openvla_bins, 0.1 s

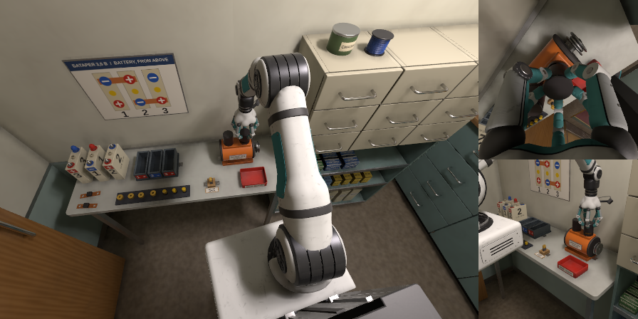R 27 -133 1036, 0 57 82, -3 82 -57, 46, tips 0 -31 146, 30 -10 146, 18 25 146, -18 25 146, -29 -10 146. Camera 1777, 0 -57 -82

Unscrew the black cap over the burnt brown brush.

128 128 128 128 129 129 54 128 125 129 132 127 129 130 131 129 125 131 129 124 127 129
